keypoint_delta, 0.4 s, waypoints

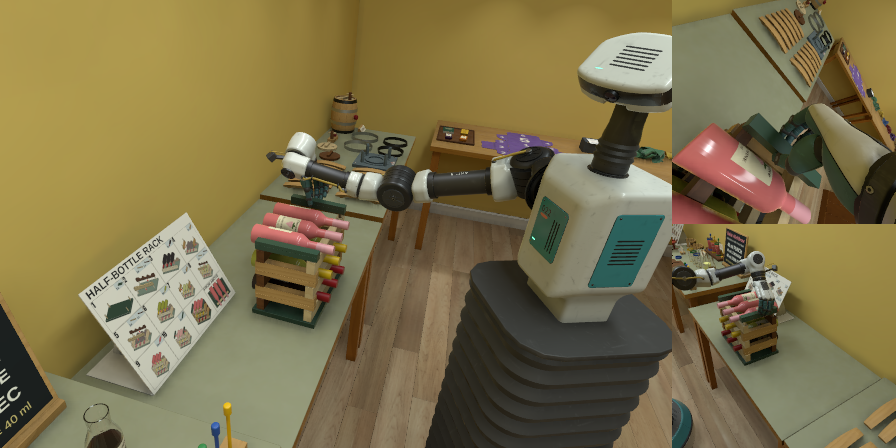R -34 631 1294, 15 98 -13, 19 10 98, 19, tips 15 29 125, 21 63 125, 4 62 125, -13 59 122, -27 59 109. Base. Camera 902, 4 48 87, 100 -7 0

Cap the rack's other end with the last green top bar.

R501501500504501515498498486t502528490i500483494m500494497r501496498 B500500500
